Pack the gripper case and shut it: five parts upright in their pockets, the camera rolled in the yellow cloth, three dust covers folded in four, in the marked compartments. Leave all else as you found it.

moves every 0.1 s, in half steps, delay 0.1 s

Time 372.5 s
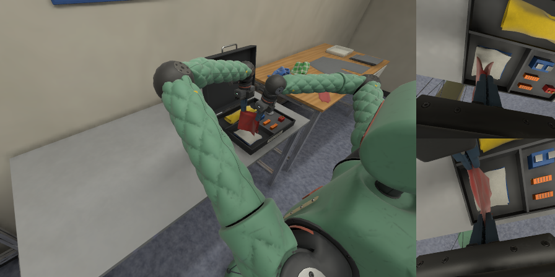C544 R574651447489598513577500564003e703606456 L558651466511598486577500564002e481565371

R556498542 L556498539
R554500538e557508463 L554500538
R548506533 L549508534
R539512528 L539514528
R529518521 L529518521
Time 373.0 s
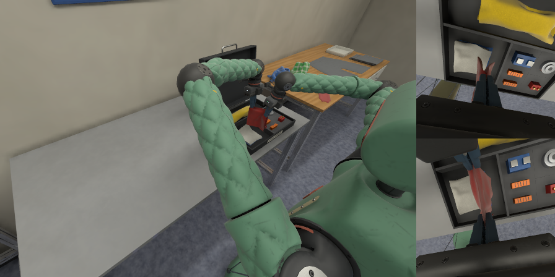C544 R587653457489598513577500564003e718608447 L572653476511598486577501564002e495570380

R521520516 L521520516
R515520510 L514522511
R513520506 L512520508
R509514504 L509516504
R506508502 L504508501
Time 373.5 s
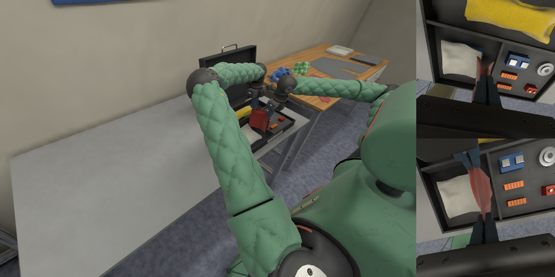C544 R591659460489598513577500564003e722610444 L576659479511598486577500564002e500575384

L501502498
hold
hold
hold
hold
hold
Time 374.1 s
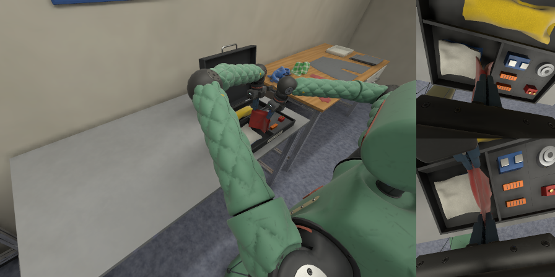C544 R592659461489598514577500563003e723610444 L576659480511598487577500564002e500575384

R498496496 L498496496
R497494493 L496496495
hold
hold
hold
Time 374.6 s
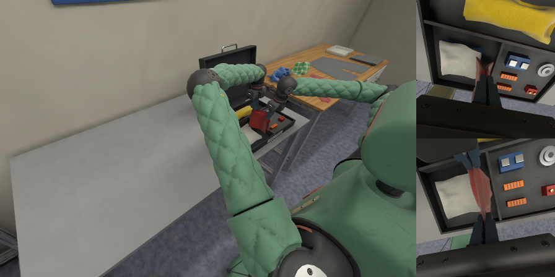C544 R591659460489598514577500563003e722610444 L576659479511598486577500564002e500575384

hold
hold
R499496497
hold
R496500495501500498500 L496500495
R492504490502500497500 L492504490504500498500
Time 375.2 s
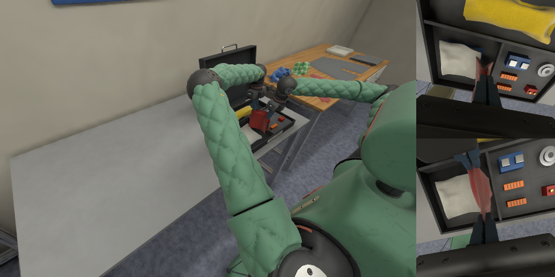C544 R591659460489598514577500563003e722610444 L576659479511598486577500564002e500575384

R487508484503500495500 L485510486505500496500
R480512480506500494500 L480514480504500493500
R476516478507500493500 L476518478505500492500
R476518478507500493500 L475518476508500491500
R476520478507500493500 L478518479508500491500
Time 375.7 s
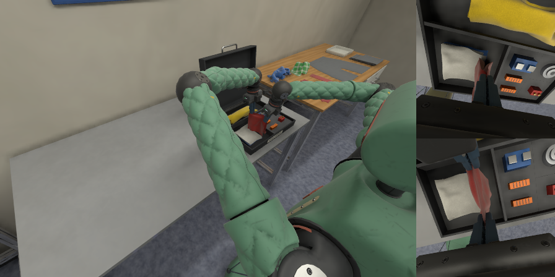C544 R586664456495598518577492563003e714611450 L570664475517598491577492564002e489576380

R479520477508500491500e458498528 L480518480508500491500
R480520480509500489500 L480520480508500491500
R478518479509500489500 L478520479509500489500
R478520479508500488500 L477520480509500489500
R478520479508500488500 L477520480509500489500
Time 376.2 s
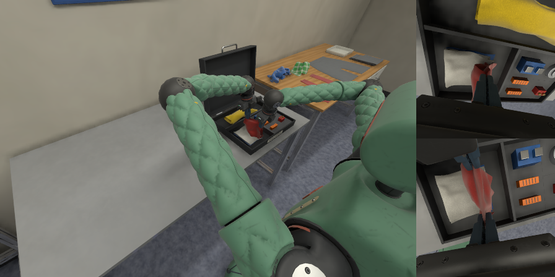C544 R581669452502597525576482562003e705610456 L565670471525597498576482563002e479579375

R480518480509500489500 L480520480509500489500
R478518479509498489500 L478520479509500489500
R478520479510500488500 L478520479509500489500
R478520479510500488500 L478518479510500488500e462534482
R478516479510500488500 L477516480510500488500
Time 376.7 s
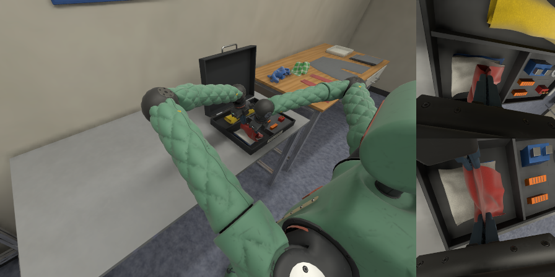C544 R575676447512594533574469560003e689611463 L560676466534594506573470561002e466584369

R476514478510500488500 L478516479510500488500
R476516478510500488500 L478516479510500488500
R476516478510500488500 L475516479510500488500
R478516479510500488500e426494519 L476516478510500488500e476534489
R478516479510500488500e423476516 L478516479510500488500e459548471
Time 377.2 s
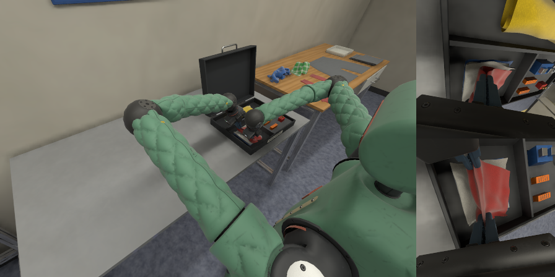C544 R569681442523588542569455557003e668612470 L553681461545588515569455557002e453591359

R481514481508500491500e432472513 L480514482509500489500
R488514485e458482506 L485516486
R494508491e483492504 L495508492
Re494502501
hold
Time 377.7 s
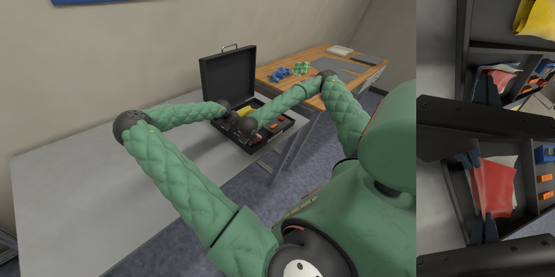C544 R566685439527585545567450555003e658608472 L550685458549585518567450555002e447597355

L498494499
hold
hold
R499496497500500500511 L499496497500500500512
hold
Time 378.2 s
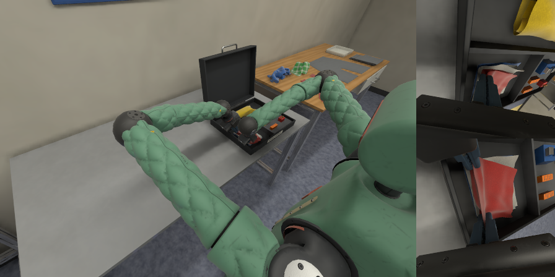C544 R565685439527585545567450555003e658607472 L550685458549585518567450555002e447597355

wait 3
R499498497
hold
hold
R498490496e493488500 L498490496
R494482491e481472500 L493482493
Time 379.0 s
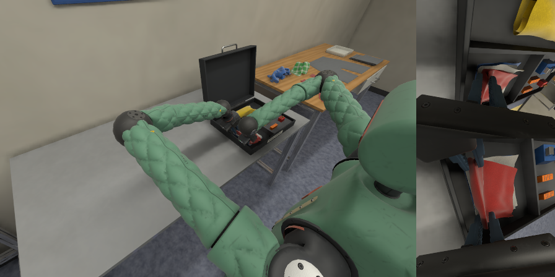C544 R566685439527586544567450555014e658607472 L550685458549585518567450555014e447597355

R487470487e474458500 L487470487
R483460482e468446498 L483460482
R480452480497500505500e483440496 L481452481497500505500
R480448480491500511500e504456493 L481450481490500512500
R481450481484500518500e533482493 L481450481484500521500
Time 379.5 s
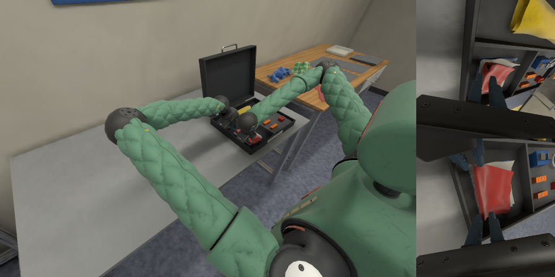C544 R561675435524587542569454557014e654593471 L545675454546588515568454557014e445588351

R482450484479500525500e553496492 L483450482479500525500
R482452484478500526500 L483450482479500525500
R480454482481500526500 L483454482480500523500
R484466485486500517500 L484464485485500519500
R488476490491500511500 L488476490490500512500
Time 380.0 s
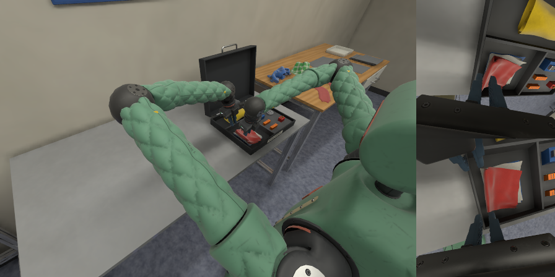C544 R557664432504596527575479562014e666592469 L541664451527596500575479563014e454572353

R494488494 L493488493494500506500
hold
R499498497499500502500
hold
R501496496500500500500
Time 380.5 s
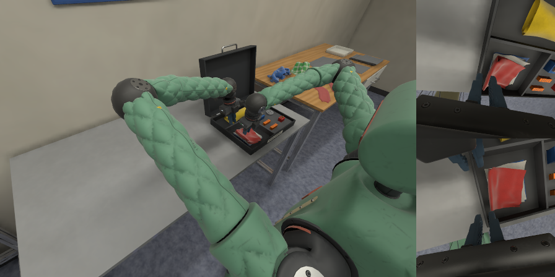C544 R556662431502597524576483563014e668592469 L540663450525597497576483563014e455570354

hold
hold
R499498497
R499500497
hold
hold
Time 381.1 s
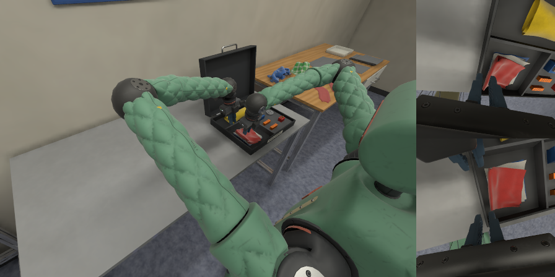C544 R556663431502597524576483563014e668592469 L540663450525597497576483563014e455570354

hold
R501500498501502498500 L503502499499502502500
R503506499501504498503 L507510504499504502504
R506516502502508497500 L512520510499508502500
R511522505503512495506 L517528514499512504508
R512526508503512495500 L521534516498514506500
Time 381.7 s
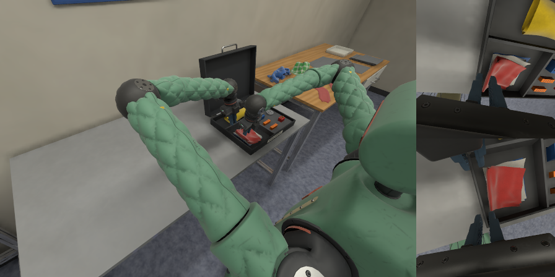C544 R557665432504597525578481560014e667593469 L542665451523597496578484561018e457572357

R512528508505512496508 L523536515497512505503
R513528506506514494500e490512505 L521534516498512503500
R511524505504512493505e488508504 L519530515499512504500
R508516503502510497500 L512522510499510504500
R504510501501506498500 L509514504
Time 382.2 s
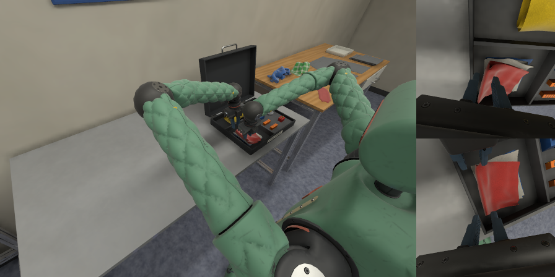C544 R560673434512595527583475549023e665596470 L548675457518598491586489551025e466579367

R503502499 L504504501500502500500
hold
hold
L499496497
R499498497
R499502497 L499500497
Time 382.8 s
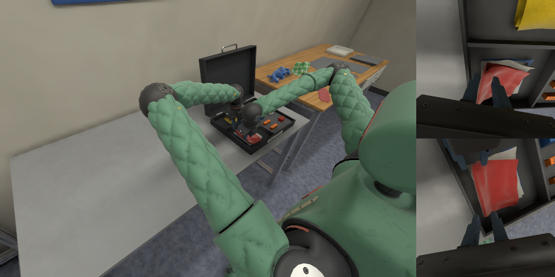C544 R561674435513595527584475548023e665596470 L549677457518598490587489549025e466580367

R501506498 L502506497
R502512501 L503512495
R502516504 L503518495
R504520505 L503522495
R504522505 L506524494
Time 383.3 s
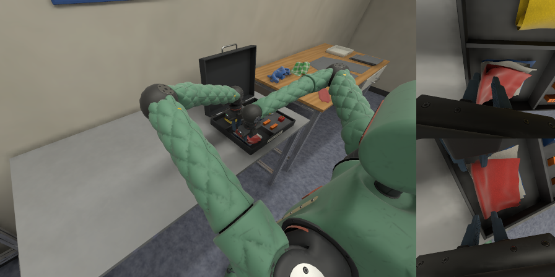C544 R561677435513595527584475548023e665598470 L549680457517598490586489549025e467581368

R504522505 L506522494
R502520504 L503520495
R502516501 L501514496
R501510498 L501508496
L502502497
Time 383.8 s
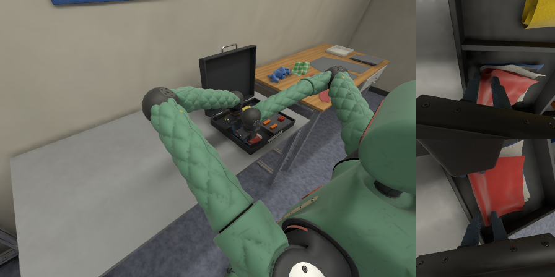C544 R562683437513595527584475548023e666601470 L550686457518598490587489549025e467585369

hold
hold
hold
R499496497501500498477 L498496496500500500490
L499496497500500500490
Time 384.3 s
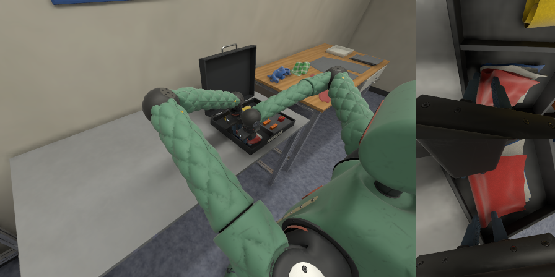C544 R562684437513595527584474548023e666601470 L550687456517598490587489549025e467585369

L499496497500500500490
L499498497500500500493
L499498497500500500495
hold
hold
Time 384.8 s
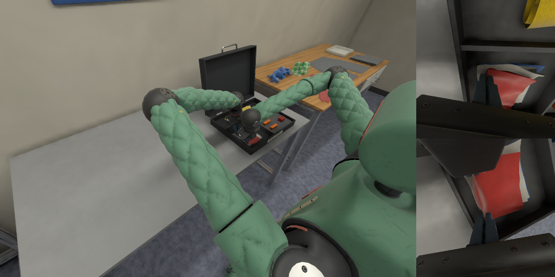C544 R562684437514595528584474548003e666601470 L550687456518598490587490549003e467585369

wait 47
R501498498
hold
R501496498
hold
hold
R499494497 L501492498
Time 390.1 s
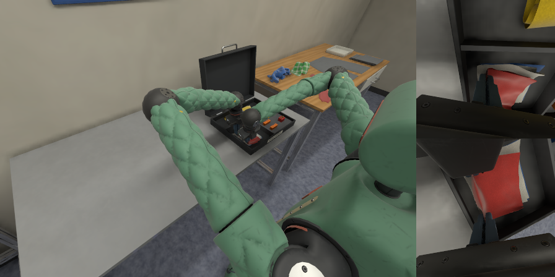C544 R562684438514595528584474548003e666601470 L550687456518598490587490549003e467585369

R501488498 L501486498
R504480501 L503478499
R506474502e514488497 L504472501
R506470502 L506466502
R506468502 L506464502
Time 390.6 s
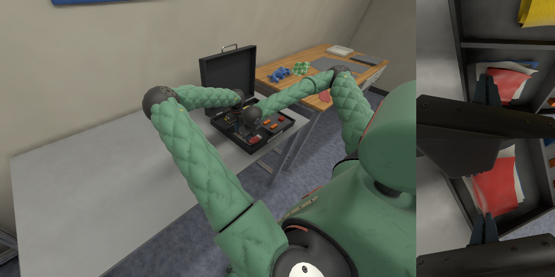C544 R563679438514595528584474548003e669599469 L551682457517598490587490549003e468583369

R507468504499500502500 L505464503
R508470505498498503500 L505466503499498502500e518488509
R512470508495494508500 L507466504498494503500e523486513
R513468509491490513500 L508462505497490505500e525488514
R515468510489488517500 L511464505496486507500
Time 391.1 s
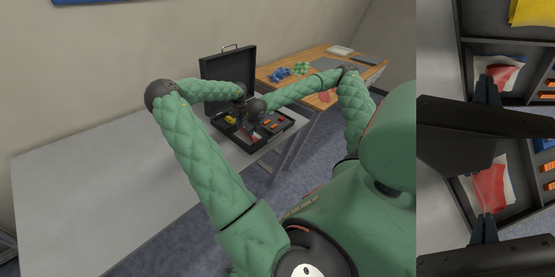C544 R566672440509596525583479551003e675597467 L553674459516598489585492552003e470577369

R513470509489488517500 L510464507496486507500
R512468508490486515500 L508464505496488507500
R512466508490486515500 L507464504496488507500
R509466504491490513500 L503462502497490505500
R506464502493494510500 L503460499498492503500
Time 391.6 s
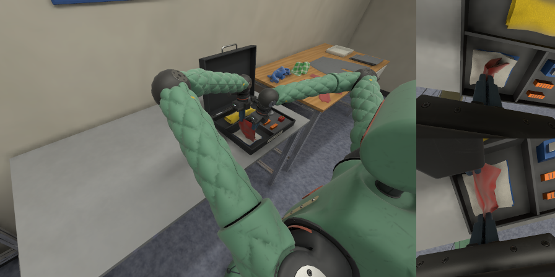C544 R569664443491598515578498562003e697600459 L555664461511598487578499562003e477570371

R499462497 L499460497
R498464496 L498464496
R496472495 L496470495
R498482496 L498480496
hold
